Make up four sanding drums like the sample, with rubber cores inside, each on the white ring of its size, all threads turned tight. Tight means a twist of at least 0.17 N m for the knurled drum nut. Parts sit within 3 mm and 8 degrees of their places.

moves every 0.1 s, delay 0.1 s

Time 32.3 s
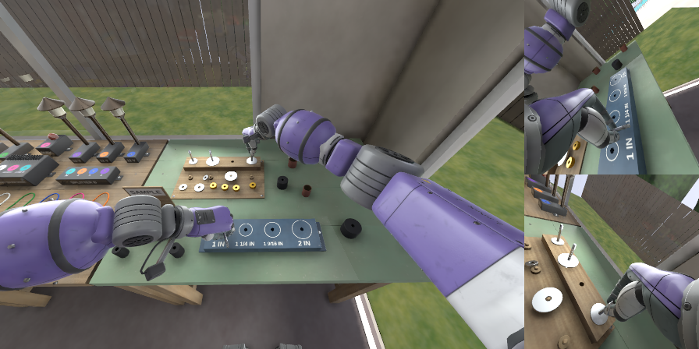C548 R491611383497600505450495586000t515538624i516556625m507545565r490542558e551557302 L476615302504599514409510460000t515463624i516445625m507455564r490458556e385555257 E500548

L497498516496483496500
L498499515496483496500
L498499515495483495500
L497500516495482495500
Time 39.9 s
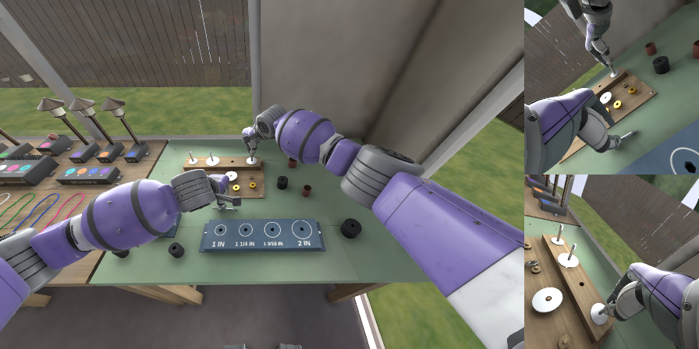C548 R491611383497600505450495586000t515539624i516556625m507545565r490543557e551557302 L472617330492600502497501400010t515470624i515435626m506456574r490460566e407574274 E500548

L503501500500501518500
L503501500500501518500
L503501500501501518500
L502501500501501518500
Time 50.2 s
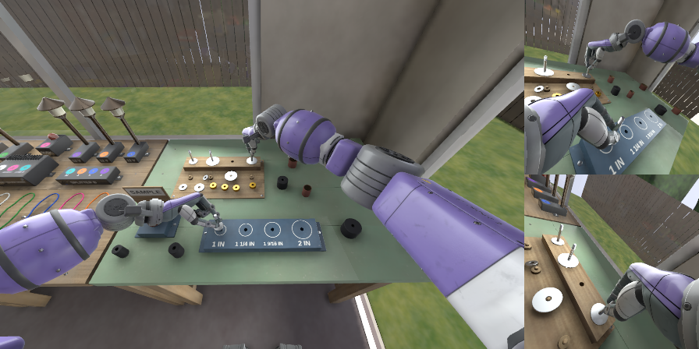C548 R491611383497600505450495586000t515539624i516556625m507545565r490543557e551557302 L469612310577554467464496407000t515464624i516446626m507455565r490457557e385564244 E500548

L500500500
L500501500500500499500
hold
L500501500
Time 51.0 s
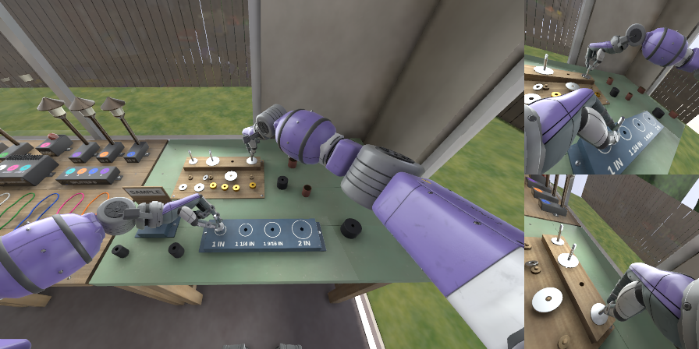C548 R491611383497600505450495586000t515539624i516556625m507545565r490543557e551557302 L469612310580551468464497407000t515464624i516446626m507455565r490457557e385566242 E500548

hold
L500501500
L500502500
L500502500
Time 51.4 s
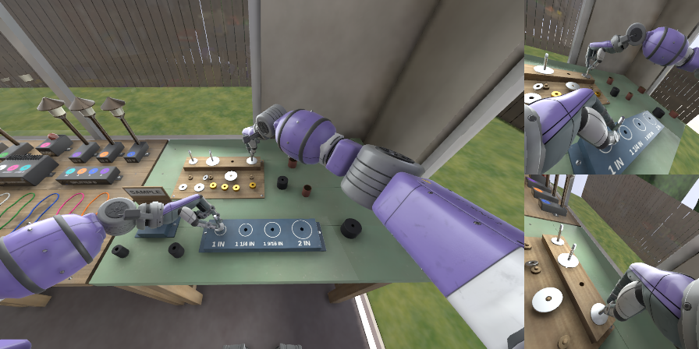C548 R491611383497600505450495586000t515539624i516556625m507545565r490543557e551557302 L469613310580551468464497407000t516464624i516446626m507455565r490457557e386567242 E500548

L500500500
hold
hold
hold
hold
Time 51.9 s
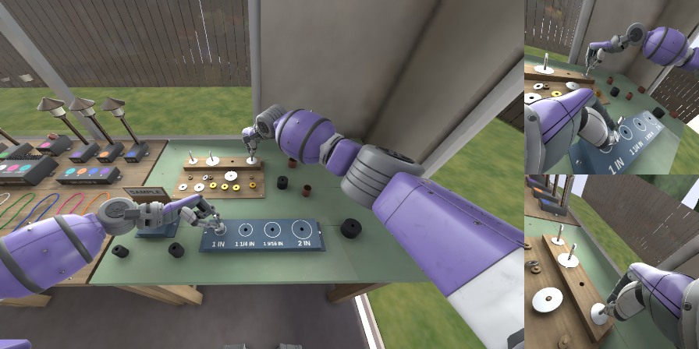C548 R491611383497600505450495586000t515539624i516556625m507545565r490543557e551557302 L469613310580551468464497407000t516464624i516446626m507455565r490457557e386567242 E500548

hold
L500500500
L500499500
L500497500
L500497500502498501500
L500497500505497502500
L500499499504498501500
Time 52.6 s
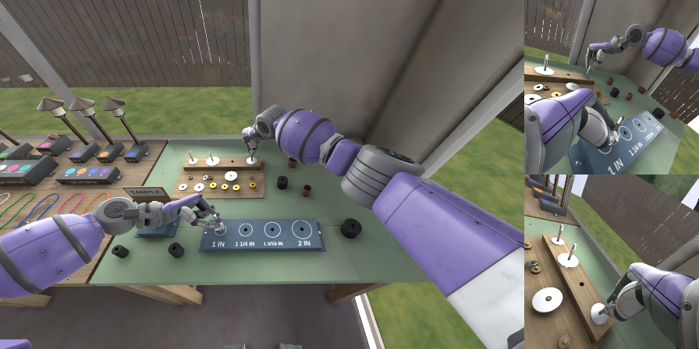C548 R491611383497600505450495586000t515539624i516556625m507545565r490543557e551557302 L469612310580552469465498406000t515464624i516446626m507455565r490457557e385566242 E500548

hold
hold
L500501500
L500502500
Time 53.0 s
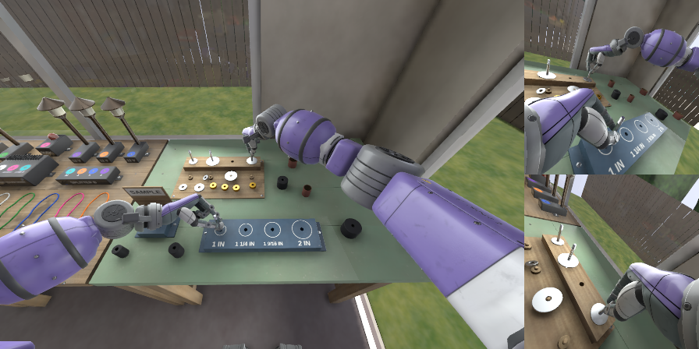C548 R491611383497600505450495586000t515539624i516556625m507545565r490543557e551557302 L469612310580554473467501406000t515464624i516446626m507455565r490457557e385565241 E500548

L500502500t500492498i502509497
L500502500
hold
L500501500
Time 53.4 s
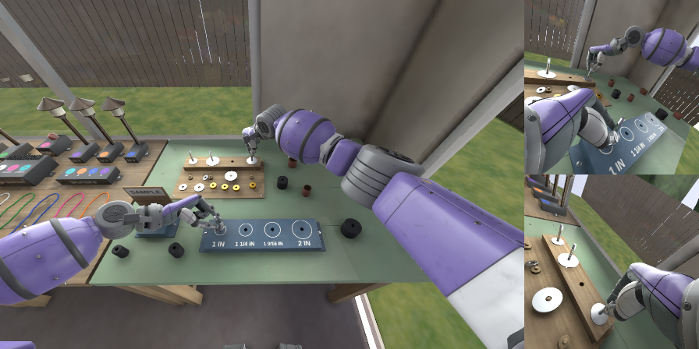C548 R491611383497600505450495586000t515539624i516556625m507545565r490543557e551557302 L469613310580553473467501406000t515464624i517446626m507455565r490457557e385566241 E500548

L500502500
L500502500
L500500500
hold
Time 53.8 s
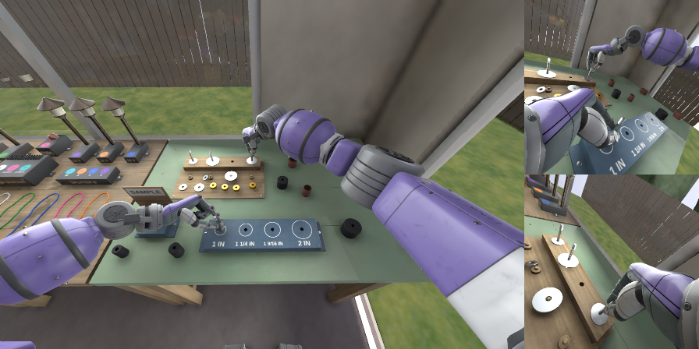C548 R491611383497600505450495586000t515539624i516556625m507545565r490543557e551557302 L469613310580553473467501406000t515464624i517446626m507455565r490457557e385566241 E500548

hold
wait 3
L500499500
L500497500
L500497501499502502500
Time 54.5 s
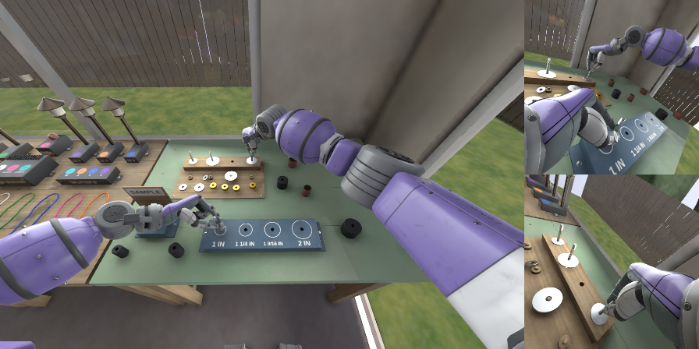C548 R491611383497600505450495586000t515539624i516556625m507545565r490543557e551557302 L469613310580553473467501406000t515464624i517446626m507455565r490457557e385566241 E500548

L500498501497503504500t502492498
hold
hold
hold
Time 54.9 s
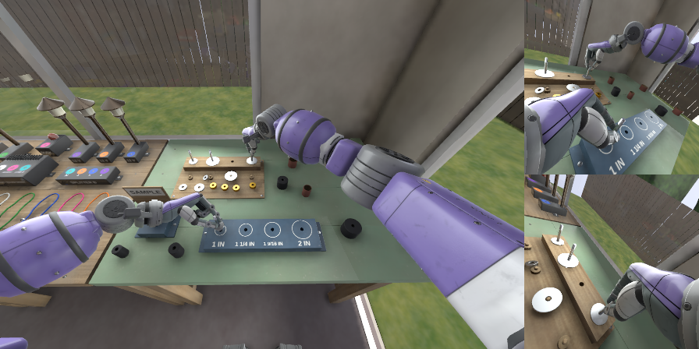C548 R491611383497600505450495586000t515539624i516556625m507545565r490543557e551557302 L469612310577555469464497407000t515464624i517446626m507455565r490457557e384564243 E500548

hold
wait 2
L500501500
L500502500
L500502500t503492498
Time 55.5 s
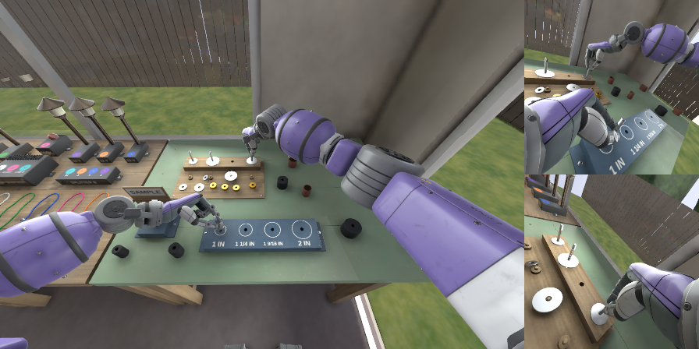C548 R491611383497600505450495586000t515539624i516556625m507545565r490543557e551557302 L469612310577556469464498407000t515464624i517446626m507455565r490457557e384564243 E500548

L500502500
L500502500
L500502500
L500502500
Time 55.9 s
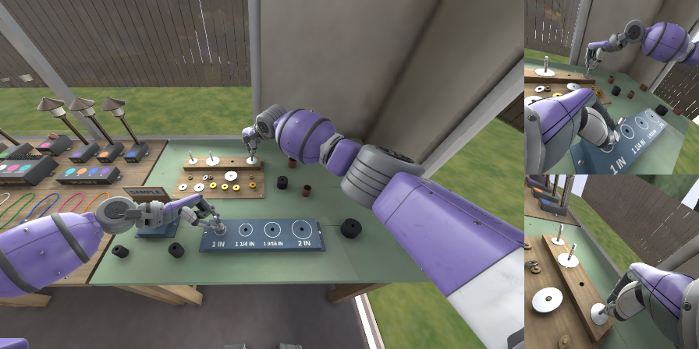C548 R491611383497600505450495586000t515539624i516556625m507545565r490543557e551557302 L469613310577556469464498407000t516464625i517446626m507455565r490457557e385565243 E500548

L500503500
L500504500
L500500500
hold
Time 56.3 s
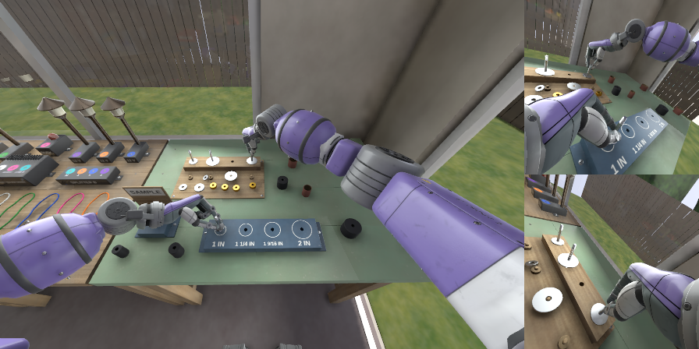C548 R491611383497600505450495586000t515539624i516556625m507545565r490543557e551557302 L469614310577555469464498407000t517464625i517446626m507455565r490457557e385565243 E500548

hold
hold
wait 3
L500501500
L500502500
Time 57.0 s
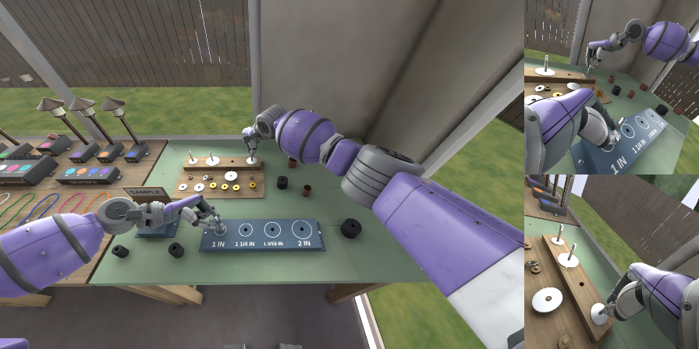C548 R491611383497600505450495586000t515539624i516556625m507545565r490543557e551557302 L469614310577556469464498407000t517464625i517446626m507455565r490457557e385565243 E500548

L500504500
L500505500
L500504500t499492497
L499504500
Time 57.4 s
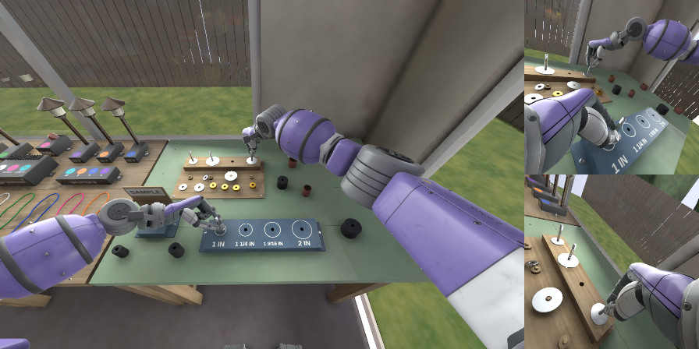C548 R491611383497600505450495586000t515539624i516556625m507545565r490543557e551557302 L469615310577555469464498407000t517464625i517446626m507455565r490457557e385566243 E500548

L500505500
L500505500
L500504500
L500504500
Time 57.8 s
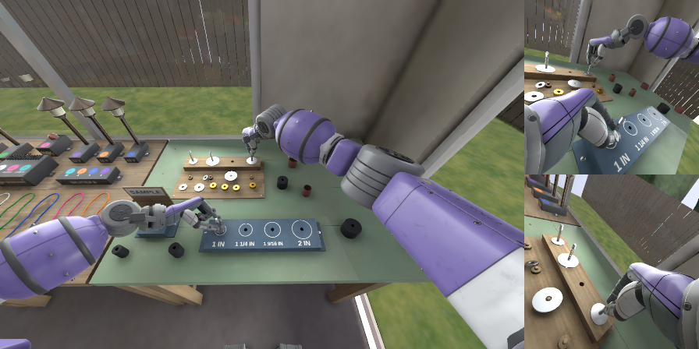C548 R491611383497600505450495586000t515539624i516556625m507545565r490543557e551557302 L469617310577555469464498407000t516464624i517446626m507455565r490457557e386567243 E500548

hold
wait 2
Lt500495499i500505499
L500500500501501500500t500499500i500501500
Lt500501500i500499500
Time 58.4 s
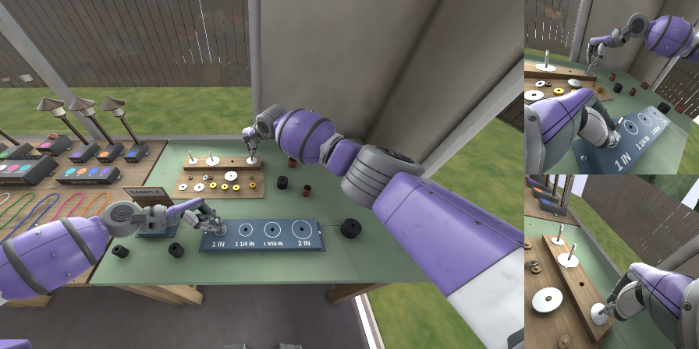C548 R491611383497600505450495586000t515539624i516556625m507545565r490543557e551557302 L469618310577556469464498407000t516464624i517445626m507455565r490457557e386568243 E500548

L500499500t500502500i500499500
L500495499t500502500i500497500
L501488499t500502500i500495500
L501478500t500506500i499485500m500501503r500501503
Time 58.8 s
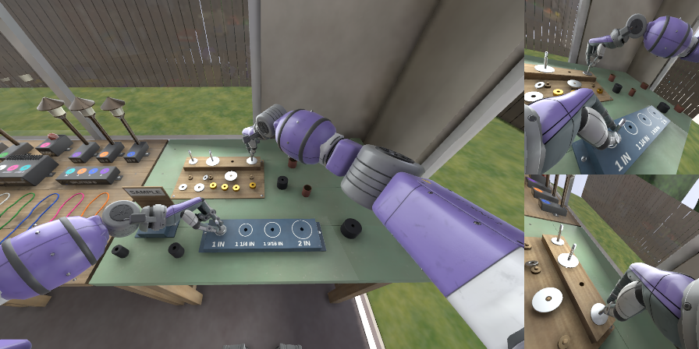C548 R491611383497600505450495586000t515539624i516556625m507545565r490543557e551557302 L469617310577556469464498407002t516467625i517446626m507455565r490457557e386568242 E500548

L500471500t500499499i499492498m500501505r500502505
L499471502t499503500i498492498m500501505r500501505
L498476505500499502500t499501500i499498499m500500502r500501505
L493479515501498506500t499501500i499499500m500500502r500501504
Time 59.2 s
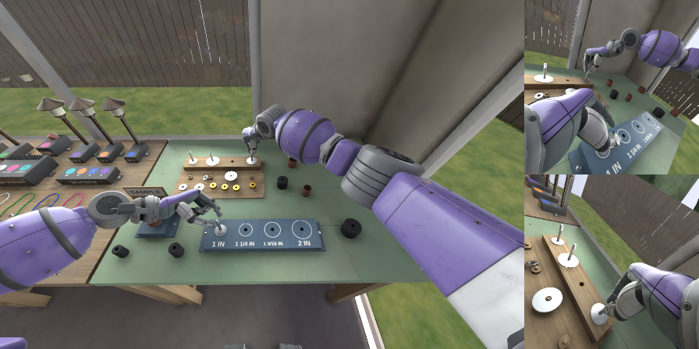C548 R491611383497600505450495586000t515539624i516556625m507545565r490543557e551557302 L469606310577556469464498407008t516469624i516437625m507456569r490459561e383561243 E500548

L487484525503496509500i500501500m500500502r500501503
L481487535504495513500r500500502
L479490541504494516500m500500502
L478493543504494517500m500500502
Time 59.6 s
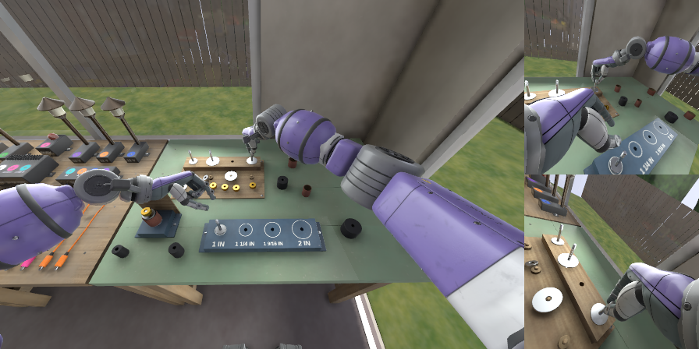C548 R491611383497600505450495586000t515539624i516556625m507545565r490543557e551557302 L462598323568569476470497405009t515470624i515436625m507456571r490460565e382556250 E500548

L478495544504494517500m500500502
L478497544504493517500e510499526
L478498544505493517500e511498527
L478499543505494518500
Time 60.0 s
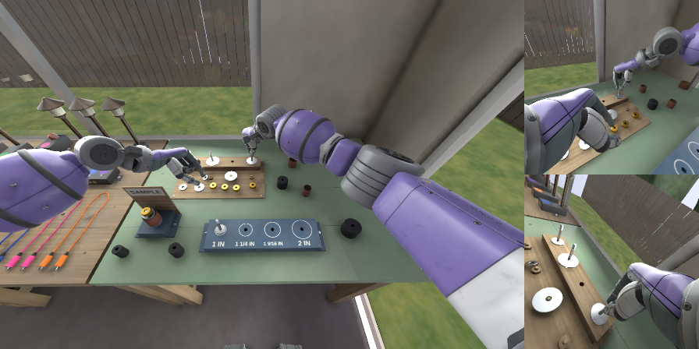C548 R491611383497600505450495586000t515539624i516556625m507545565r490543557e551557302 L452597342551585486480496402009t515470624i515436625m507456573r490460566e387555261 E500548

L478501544505494518500
L480502543505494517500
L479503544504494517500
L479504543504493517500
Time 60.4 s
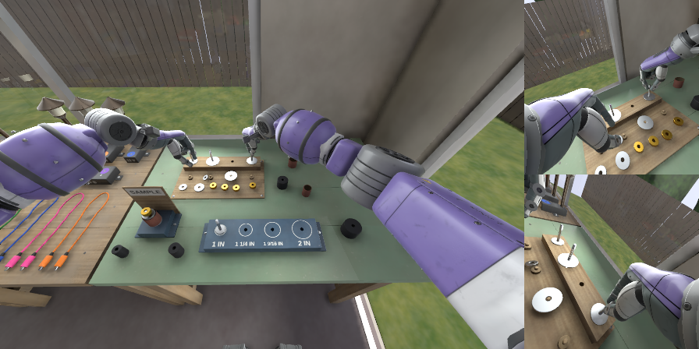C548 R491611383497600505450495586000t515539624i516556625m507545565r490543557e551557302 L442598362528596496490499401009t515470624i515436625m507456574r490460566e395556273 E500548

L480506541505494517500
L483507536504495515500
L487508529503496512500
L492508519503497508500
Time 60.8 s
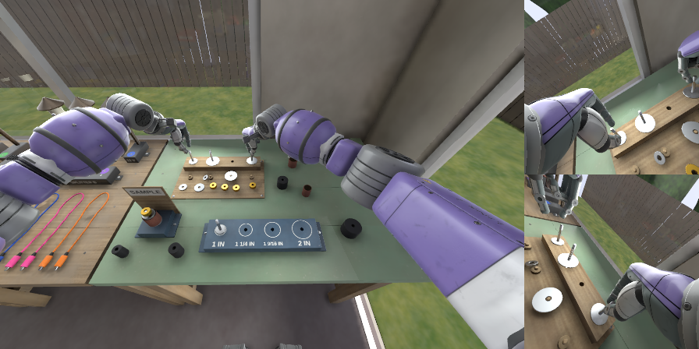C548 R491611383497600505450495586000t515539624i516556625m507545565r490543557e551557302 L433600377508600502498502400009t515470624i515436625m507456574r490460566e402556281 E500548

L495507510502499505500
L498505504
hold
hold
